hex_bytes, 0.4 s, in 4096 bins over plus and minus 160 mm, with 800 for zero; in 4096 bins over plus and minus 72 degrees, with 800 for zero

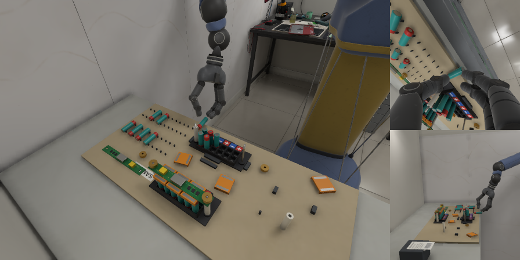R 15 468 613, -22 89 -41, 91 33 24, 25, tips 0 -23 176, 15 24 177, -15 24 178. Base. Camera 529, -3 67 74, 100 5 0

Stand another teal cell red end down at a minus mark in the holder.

87A8547F48C76ED94CD25800800807800800800800802804800800800
